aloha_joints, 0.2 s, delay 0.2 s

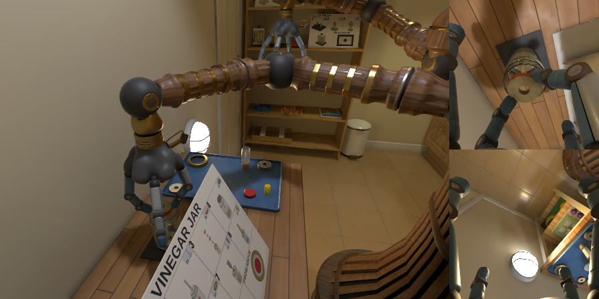R joints 55 110 -79 93 110 -99 -48, 688 -320 359, 0 0 -100, 0 100 0, 195, tips 0 -110 179, 109 0 179, 0 109 179, -109 0 179. L joints -12 92 89 86 -92 -91 -32, 687 574 148, 0 0 -100, -74 -67 0, 45, tips 0 31 177, 116 0 177, -1 -33 178, -116 0 177. Torso joints 311. Base. Camera 299 912 586, 44 -75 -50, -87 -50 -2
[-0.206, 1.610, 1.558, 1.497, -1.602, -1.587, -0.550, 0.23, 0.000, 0.031, 0.177, 0.116, 0.000, 0.177, -0.001, -0.033, 0.178, -0.116, 0.000, 0.177, 0.962, 1.913, -1.379, 1.631, 1.927, -1.728, -0.839, 1.00, 0.000, -0.110, 0.179, 0.109, 0.000, 0.179, 0.000, 0.109, 0.179, -0.109, 0.000, 0.179, 0.311, 0.000, 0.000, 0.000]

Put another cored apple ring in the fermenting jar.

[-0.206, 1.610, 1.558, 1.496, -1.603, -1.587, -0.550, 0.27, 0.000, 0.037, 0.178, 0.118, 0.000, 0.176, -0.001, -0.039, 0.178, -0.119, 0.000, 0.175, 0.961, 1.913, -1.379, 1.630, 1.926, -1.728, -0.839, 1.00, 0.000, -0.110, 0.179, 0.109, 0.000, 0.179, 0.000, 0.109, 0.179, -0.109, 0.000, 0.179, 0.311, 0.000, 0.000, 0.000]
